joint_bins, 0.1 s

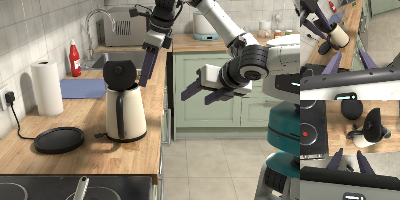R joints -7 135 25 107 -63 92 -96, 392 -404 266, 10 -33 -94, -82 -56 11, 51. L joints 120 9 -107 91 -17 36 -76, 361 -218 240, -20 -79 -57, -85 43 -30, 64. Torso joints 370. Camera 1014 346 572, -60 -71 -36, -75 66 -4

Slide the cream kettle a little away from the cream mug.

122 129 130 128 122 127 142 102 119 129 128 132 129 111 128 127 128
